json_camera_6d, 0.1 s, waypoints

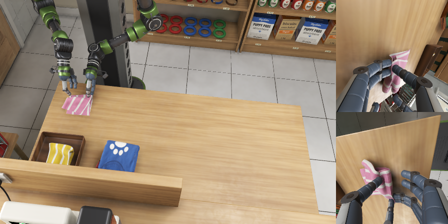R -513 -120 1625, 6 73 68, 13 -69 72, 40, tips 0 -29 145, 12 28 147, -12 28 147. L -421 -92 1634, -18 95 24, 4 25 -97, 0, tips 0 8 143, 12 -9 145, -12 -9 144. Base. Camera 1356, 4 -56 -83
{"right": {"position": [-0.513, -0.120, 1.625], "rotation": [-0.990, -0.044, 0.134, 0.127, -0.686, 0.716], "gripper": 0.040, "thumb": [0.000, -0.029, 0.145], "index": [0.012, 0.028, 0.147], "middle": [-0.012, 0.028, 0.147]}, "left": {"position": [-0.421, -0.092, 1.634], "rotation": [0.983, 0.162, 0.083, 0.040, 0.254, -0.966], "gripper": 0.000, "thumb": [0.000, 0.008, 0.143], "index": [0.012, -0.009, 0.145], "middle": [-0.012, -0.009, 0.144]}, "base": [0.000, 0.000, 0.000]}

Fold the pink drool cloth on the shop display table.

{"right": {"position": [-0.513, -0.129, 1.618], "rotation": [-0.990, -0.045, 0.131, 0.127, -0.681, 0.721], "gripper": 0.040, "thumb": [0.000, -0.030, 0.145], "index": [0.012, 0.028, 0.147], "middle": [-0.012, 0.027, 0.147]}, "left": {"position": [-0.421, -0.093, 1.635], "rotation": [0.983, 0.162, 0.083, 0.040, 0.254, -0.966], "gripper": 0.000, "thumb": [0.000, -0.005, 0.136], "index": [0.012, 0.002, 0.140], "middle": [-0.012, 0.002, 0.140]}, "base": [0.000, 0.001, 0.000]}
